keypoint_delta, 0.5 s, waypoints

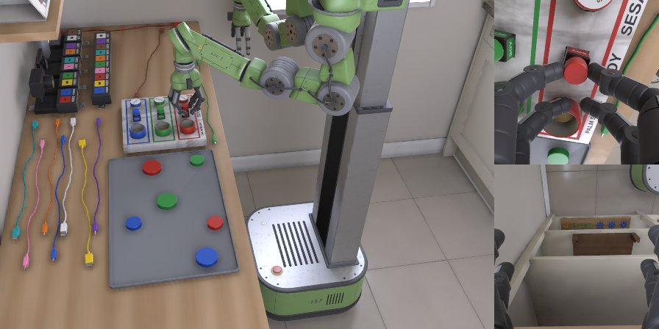R 5 1161 2058, 0 100 0, 17 0 -98, 126, tips 18 -74 147, 18 74 147, -18 74 147, -18 -74 147. L -163 1090 1502, 0 100 0, 93 0 38, 17, tips 18 15 146, 18 -18 146, -18 -12 144, -18 11 144. Base. Camera 1157, 2 66 75, 100 -3 0

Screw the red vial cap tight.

R500500500500500500500500500 L482500500486500475518500525t500490497i500515495m500509498r500491497 B500500500
